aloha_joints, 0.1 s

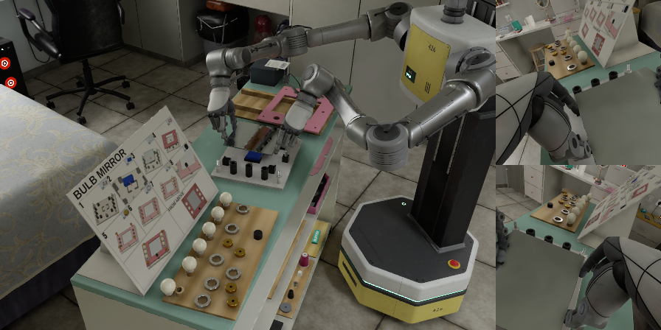R joints 73 30 -50 64 92 -67 -7, 773 -33 897, -24 18 -96, 60 80 0, 39, tips 12 13 134, 15 88 135, 7 47 77, -11 43 68. L joints 69 35 -70 117 39 -116 146, 641 74 894, 27 -17 -95, -55 -83 -1, 31, tips 13 -18 134, 16 -83 136, 7 -47 80, -11 -43 71. Torso joints 628. Base. Camera 1080 1280 1740, -22 -78 -59, -96 27 -1
[1.197, 0.614, -1.225, 2.045, 0.688, -2.019, 2.555, 0.30, 0.013, -0.018, 0.134, 0.016, -0.083, 0.136, 0.007, -0.047, 0.080, -0.011, -0.043, 0.071, 1.270, 0.526, -0.873, 1.121, 1.612, -1.165, -0.130, 0.37, 0.012, 0.013, 0.134, 0.015, 0.088, 0.135, 0.007, 0.047, 0.077, -0.011, 0.043, 0.068, 0.628, 0.000, 0.000, 0.000]

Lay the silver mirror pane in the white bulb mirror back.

[1.219, 0.623, -1.285, 2.029, 0.714, -1.992, 2.629, 0.28, 0.013, -0.019, 0.134, 0.017, -0.082, 0.135, 0.007, -0.047, 0.080, -0.011, -0.043, 0.071, 1.268, 0.483, -0.874, 1.066, 1.622, -1.156, -0.194, 0.35, 0.012, 0.015, 0.134, 0.016, 0.086, 0.136, 0.007, 0.047, 0.076, -0.011, 0.043, 0.068, 0.629, 0.000, 0.000, 0.000]
